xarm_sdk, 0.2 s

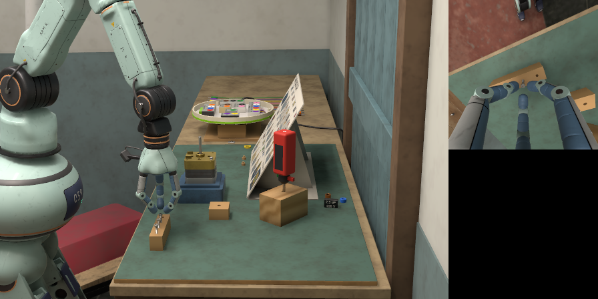R 352 -214 89, 0 0 -100, 79 61 0, 17, tips 0 -17 146, 15 8 146, -15 8 147. Base. Camera 614 -1718 693, -7 95 -29, 100 6 -2
arm.set_servo_cartesian([351.8, -213.9, 89.2, -180.0, 0.1, 127.4])
arm.set_gripper_position(104)
arm.move_thumb(0.0, -16.8, 146.3)
arm.move_index(14.6, 7.7, 146.1)
arm.move_middle(-14.6, 8.3, 146.7)
base.move(0.0, 0.0, 0.0)

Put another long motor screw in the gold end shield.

arm.set_servo_cartesian([351.1, -213.0, 72.3, -179.8, 0.6, 127.5])
arm.set_gripper_position(106)
arm.move_thumb(0.0, -16.9, 146.3)
arm.move_index(14.8, 7.4, 146.5)
arm.move_middle(-14.1, 7.9, 146.1)
base.move(0.0, 0.1, 0.0)
